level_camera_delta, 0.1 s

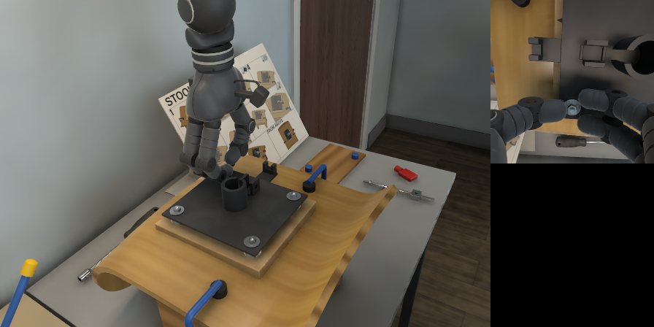R -58 386 592, 1 100 0, -56 0 -83, 11, tips 0 -17 159, 15 16 160, -15 17 160. Base. Camera 625, -4 54 84, 100 7 0

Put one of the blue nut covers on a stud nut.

R501492501500500500504t500497500i500503500m500502500 B500500500
